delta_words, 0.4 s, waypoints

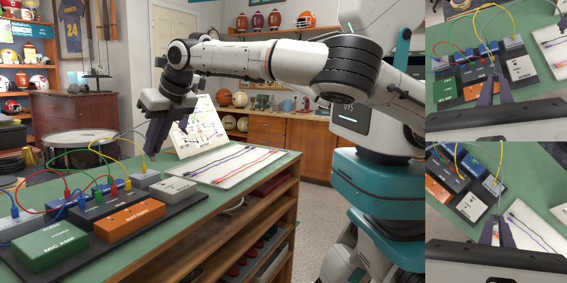R -95 164 923, -22 98 2, 5 0 100, 14. L -151 185 695, -38 85 36, 70 1 71, 14. Base. Camera 380, 0 23 97, 100 -1 0

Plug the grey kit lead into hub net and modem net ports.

R left 8 down 18 near 36 tipaway 2 cw 22 tipleft 10 close 14 L left 48 down 62 away 29 tipaway 12 ccw 8 tipleft 13 close 14 B500500500
